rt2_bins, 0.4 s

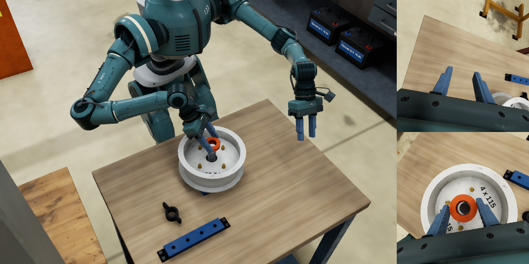R 468 -225 171, 47 27 -84, 51 -86 0, 53. L 671 7 204, 48 -29 -83, -21 -95 22, 42. Base. Camera 1050 -805 1137, -50 44 -75, 66 75 0

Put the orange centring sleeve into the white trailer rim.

0 128 127 115 128 128 128 154 128 128 128 128 128 128 159 128 128 128
